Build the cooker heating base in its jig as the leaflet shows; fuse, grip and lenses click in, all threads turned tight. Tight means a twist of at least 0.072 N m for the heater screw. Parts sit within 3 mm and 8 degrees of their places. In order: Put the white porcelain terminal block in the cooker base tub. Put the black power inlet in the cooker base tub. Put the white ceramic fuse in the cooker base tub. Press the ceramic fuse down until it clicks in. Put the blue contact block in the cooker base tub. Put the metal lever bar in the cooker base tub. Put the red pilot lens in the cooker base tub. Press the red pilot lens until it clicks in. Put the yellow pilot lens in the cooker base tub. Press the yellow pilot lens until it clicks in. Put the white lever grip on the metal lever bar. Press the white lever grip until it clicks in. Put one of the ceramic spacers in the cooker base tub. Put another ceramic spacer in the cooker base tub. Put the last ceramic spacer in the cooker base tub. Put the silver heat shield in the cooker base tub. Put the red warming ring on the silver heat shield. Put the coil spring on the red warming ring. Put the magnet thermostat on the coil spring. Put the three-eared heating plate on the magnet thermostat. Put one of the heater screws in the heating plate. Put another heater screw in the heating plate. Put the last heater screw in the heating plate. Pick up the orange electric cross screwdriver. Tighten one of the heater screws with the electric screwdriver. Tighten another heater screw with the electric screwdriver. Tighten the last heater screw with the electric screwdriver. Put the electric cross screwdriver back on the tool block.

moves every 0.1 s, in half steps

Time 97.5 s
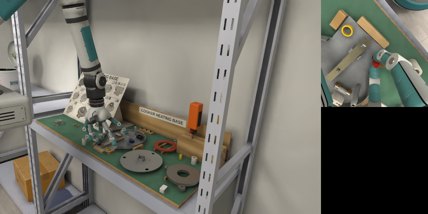C517 R446606455507600499433505574103t500375622i511495650m524533647r493510650l389464630e418449424

hold
R500502498
R500502500
hold
R498502498
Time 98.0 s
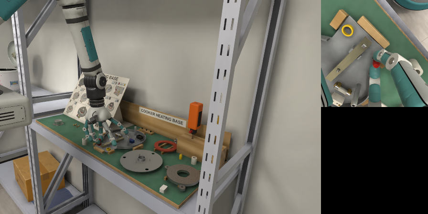C517 R446606456507600499433505574103t500375622i511495650m524533647r493510649l389464630e419450424

R496504498
R498504496
hold
R500504494
R502504494
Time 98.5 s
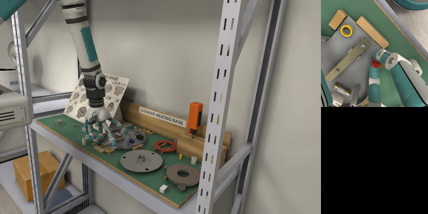C517 R445606455507600499433505574102t500375622i511494650m524533647r493509649l389464630e419450424

R502504496
hold
R500506498
hold
R500506498
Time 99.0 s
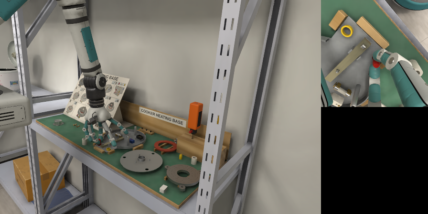C517 R446606455507600499433505574102t500375622i511494650m524533647r494509649l389464630e419450424

hold
hold
R500502496
R500496496
R500494496
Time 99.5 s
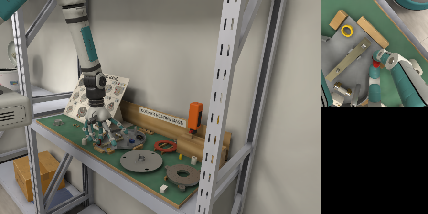C517 R446606455507600499433505574103t500375622i511494650m524533647r493510649l389464630e418450424

R500492496
R500492498
hold
R500498498
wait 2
R500500498500500502500
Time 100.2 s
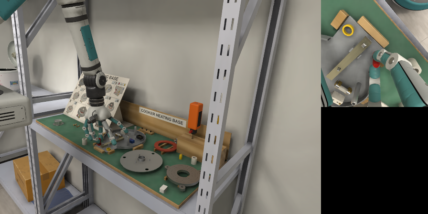C517 R446605455507600499433506574103t500375622i511494650m524533647r493510649l389464630e418449423

hold
R500502496
R500504496
R502504496
R502502498
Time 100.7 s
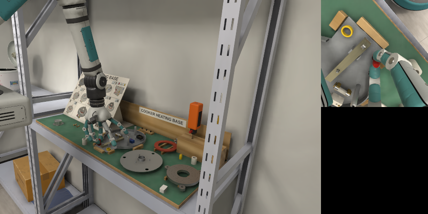C517 R446606455506600498433505574103t500375622i511494650m524533647r494510649l389464630e419450424

R502502498
hold
R500502500
hold
R498502500
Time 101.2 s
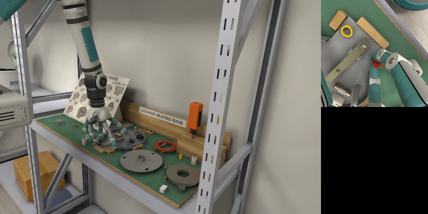C517 R446606455506600498433505574102t500375622i511494650m524533647r494510649l389464630e419450424

R498502498
hold
R498504496
R500504496
hold
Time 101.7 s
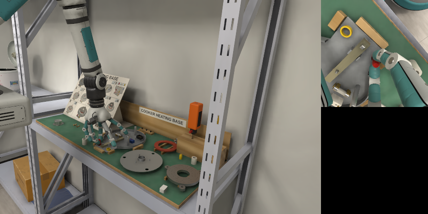C517 R445606455506600499433505574102t500375622i511494650m524533647r494509649l389464630e419450424

R502502496
R502504498
hold
R500506498
hold
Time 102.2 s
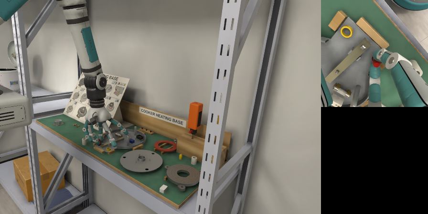C517 R446607455506600499433505574102t500375622i512494650m524533647r495509649l389464630e419450424

hold
hold
R500500498
R500496498
R500494498
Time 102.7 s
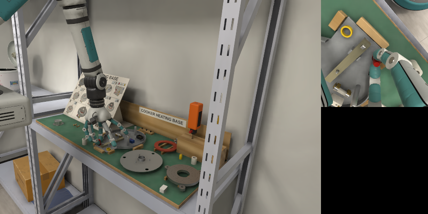C517 R446606455506600499433505574102t500375622i512493650m524533647r495509649l389464630e419450424

R500492498
R500492498
hold
hold
hold
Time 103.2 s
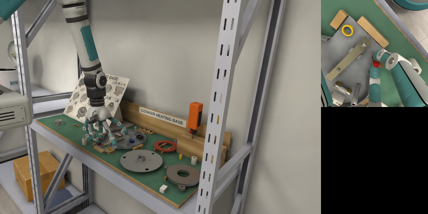C517 R446605455506600498433505574103t500375622i511494650m524533647r494510649l389464630e418449423

R498500498494500500500
R498500498488500497500
R500500498490500498500
R502502498
hold
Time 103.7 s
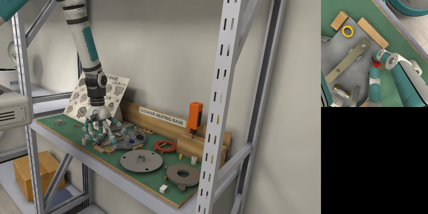C517 R446606455507599492433510574103t500375622i511494650m524533647r494510649l389464630e418450425

R500502496
R500502496
R500504498
R500504498
R500502498
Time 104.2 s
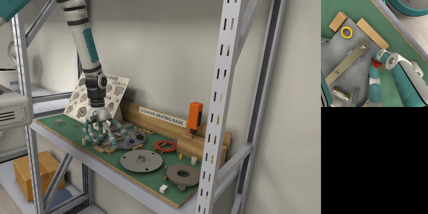C517 R446607455507599492433510574103t500375622i511494650m524533647r494510649l389464630e418451426

R500500498
R500500498
hold
hold
hold
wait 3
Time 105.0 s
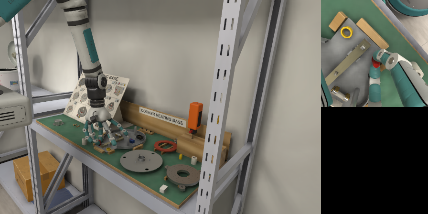C517 R446607455507599492433510574103t500375622i511494650m524533647r494510649l389464630e418451426

Ri505499501r497504501
hold
Ri505500501r497504501
Ri505499501r497504501
Ri501500499r497504500
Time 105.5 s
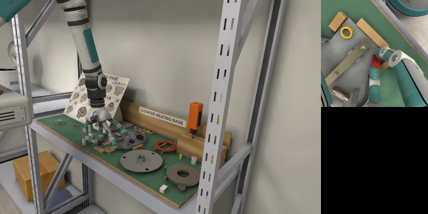C517 R446607455507599492433510574105t500375622i517493651m524533647r492512649l389464630e418451426

Ri499500499
Ri498500499r497504500
Rr497504501
Rr498504502
hold
Rr501502502
Rr502501501
Rt500502502r502502502
R500496496
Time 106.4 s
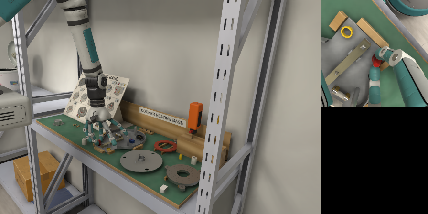C517 R446607455507599492433510574105t500375623i516493650m524533647r491513649l389464630e418451426

R500490496r501503501
R500478498r500504500
R500464498i500500499r498502498
R498456496i502500499r496502499
R500456496i504500499r497500498
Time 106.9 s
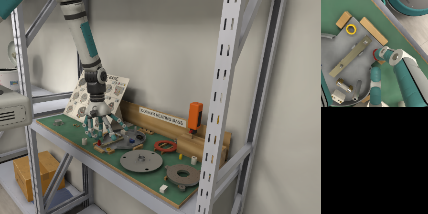C517 R445600455507599492433510574106t500377624i515494649m524533647r490516649l389464630e415447422

R500470498i504500499r498500498
Ri502500498
Ri501500498
Ri501500499
Rt500519516i491503500m494492500r505492500l504502504
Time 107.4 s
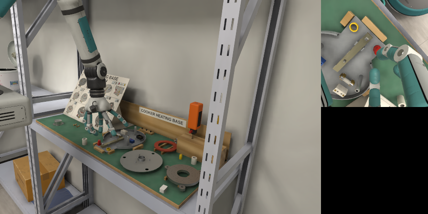C517 R446597455507599492433510574107t500377624i519494647m524533647r489516647l389464630e414445420

Rt500534521i491503499m494493502l515505511
Rt500537521i492503499m494493502l519507513
Rt500540514m494492501l520507512
Rt500538508m495492501l521507509
Rt500536504m495492501l521507508
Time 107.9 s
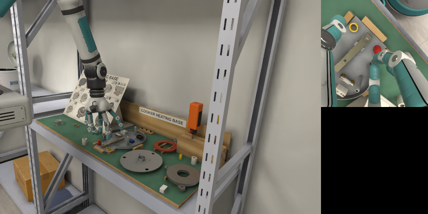C517 R445597455507599492433510574055t500432652i510497646m516522649r494509647l413472645e414445420

Rt500532501m494492500l522507506
Rt500529499m493490498l520506505
Rt500527496m493490496l519506503
Rt500527493m495493497l518506502
Rt500519495l517505502
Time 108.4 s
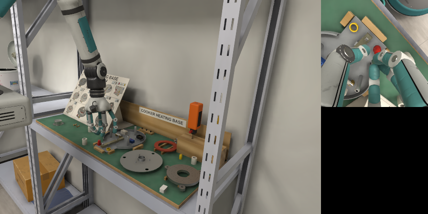C517 R445597455507599492433510574013t500480650i510497646m508511648r493508647l443482652e414445420

Rr501500500l516505501
Rl515505500
Rt500504499i499500500m498497499r502498500l525508493
R498498496508500508500t500507499i496501501m496494500r504495502l524508494
R498502494515500515500t500508498i495501501m495493500r505495501l520507494
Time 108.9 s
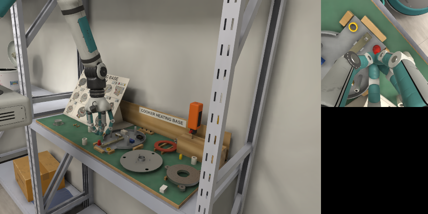C517 R445597455505600494433507574006t500489648i509498647m507510649r494507649l473491649e414445419

R500522494514500511500t500507498i493501502m494492500r505495500l510503498
R500538496l507502499
R500530498i494501499l505502500
Rl506502500
Rt500506497i495501498l506502499
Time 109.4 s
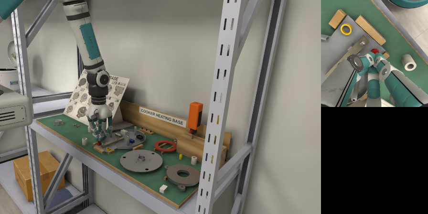C517 R445603455500600500433500574003t500490649i508499651m506511652r495504650l485495648e419448421

Rt500505497i496501498l507502499
Rl508503498
Rl508503499
Rl510504500
R500504498t500507496i492503496m492487494r506494496l509504495
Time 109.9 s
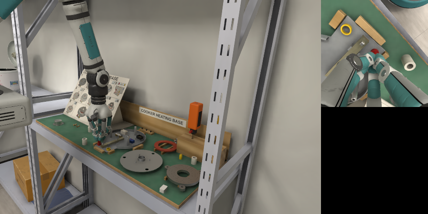C517 R445603455500600500433500574004t500490649i507499650m506511653r495505650l488495651e419448421

R500508498m491487494r507493496l509504493
R500510498i492503496m491487493l508504492
R500514496t500507496
R500518496t500507496i493504496
R500522498t500507496i493505496l508505495
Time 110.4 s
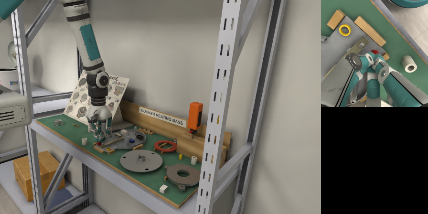C517 R445604455500600500433500574002t500489649i506499650m504510652r495503650l487494649e420449422

R500526498m492488493
R502530496t500510495i489506494m490485492r509492495l512506493
R502530496
R502532496
Ri488505493m492485492
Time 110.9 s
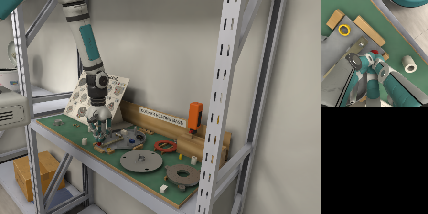C517 R445604455500600501433500574002t500490649i506499650m503509651r495502650l487493649e420449422

Rt500511495
Ri488504494
hold
R502530496t500508496i490502496m494488495r507494496l510505495
R502520496t500503499i497501499m498496499r502498499l503502499
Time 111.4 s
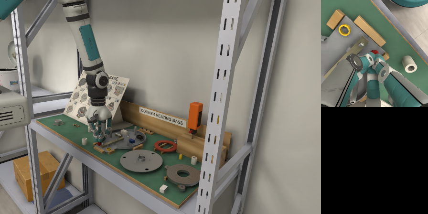C517 R445604455500600501433500574002t500490649i507499650m504510652r495503650l487494649e420449422

R502510496t500499500i500499500m500500499r499500500l499500500
R502498496i500500499m500501499r499501498
R500484496t500499499i501500498m501501497r498502498l500500499
R500470496i503499498m501501497r498502497l500500499
R500462496t500499498i507497498m503501496r498506498l499501498
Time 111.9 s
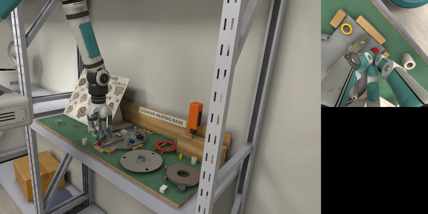C517 R445601455500600500433500574006t500487649i508499650m505513650r494503648l485492649e418446419

R500474496t500497498i507497497m504501497r497508499l497501498
R500490498t500494499i508496498m505503498r495510500l494500498
Rt500491499i509496499m506506499r494511500l491499499
Rl494499500
Rm503503500l497500500
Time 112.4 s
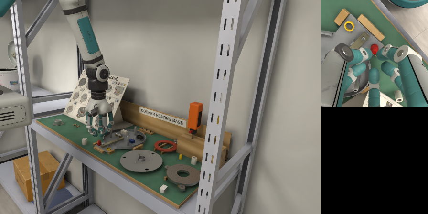C517 R445598455500600500433500574025t500479647i519494647m511517647r488516646l478493647e416445418

Rt500503500i497501500m499497500r501499501l503501500
Rt500505500i495502500m497495500r503497501l505502500
Rt500505500i494502500l505502500
Rt500505500i494502500m496495500r504495500l506502500
Rt500505500i494502500m496495500r504495500l506502500
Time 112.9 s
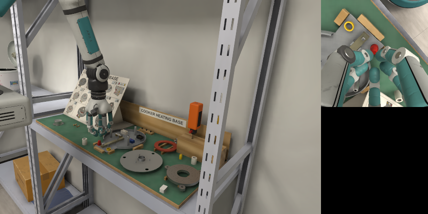C517 R445598455500600500433500574017t500484647i515495647m509513647r490514647l482494647e416444418

Rt500505500i494502499m496495499r504495499l506502499
Rt500505500i494502499m496494499r504494499l506502499
Rt500505500i493502501m496494500r504495500l506502500
Rt500506500i493502502m496493502r504495500
Rt500507499i492502500m495493500r505493501l507502500
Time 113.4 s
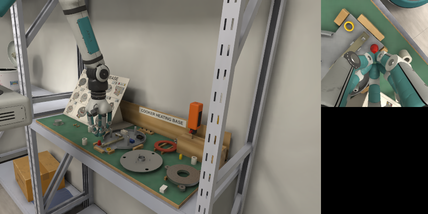C517 R445598455500600500433500574006t500489648i510497651m506509651r493509649l488496648e416445418

R500502498t500505498i492503498r505493500l509503501
R500518498t500508496i487504495m492488494r508490496l510503495
R500532498r509490494
R500526496l509503493
R500508496m493491495r507490495
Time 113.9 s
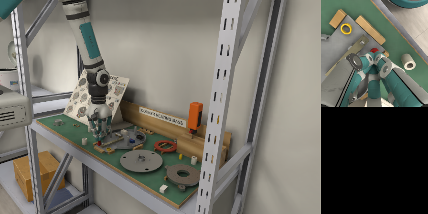C517 R445603455500600500433500574003t500490649i509496651m505507651r494507651l490496649e419448421

Ri489505495m492491495l508504495
hold
Rt500507496i490504495r507491495
Ri490504495m492490494r506491495
R500500498l508503495
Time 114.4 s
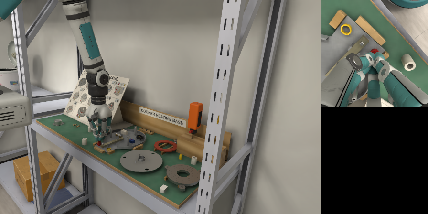C517 R445603455500600500433500574004t500490648i508497651m504508651r493507652l489496649e419448421

R500504498t500506496i492504496m491490494
R500508498l507503495
R500512498i492504496m491490493r506490494
R500512498t500506496i492505496m491490493
R502516498t500505496r506491494
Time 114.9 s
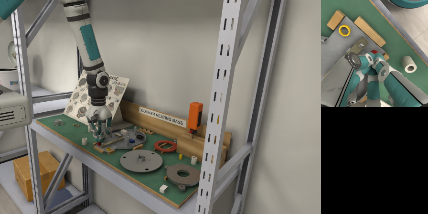C517 R445604455500600500433500574004t500490648i507498651m503508651r492507652l489496648e420449422

R502522498i493505496l507504495
R502526500r505491495l506504496
R504532500t500508496i489506494m492486492r509488493l510505494
R504532500i489505494r510488493l511505494
R504532500t500509496i488505494m493486493r511488493
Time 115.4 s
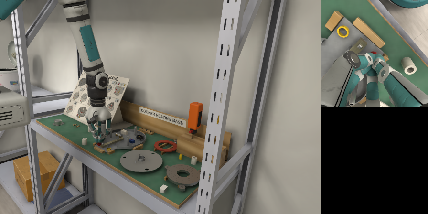C517 R444605455500600501433500574005t500490647i507499650m501509650r490507651l489496648e420449423

Rr512488493
Rt500509496l512505494
Ri487504493m494486493r513488492
hold
R504530500t500507497i490503495m496489495r510491494l509504495
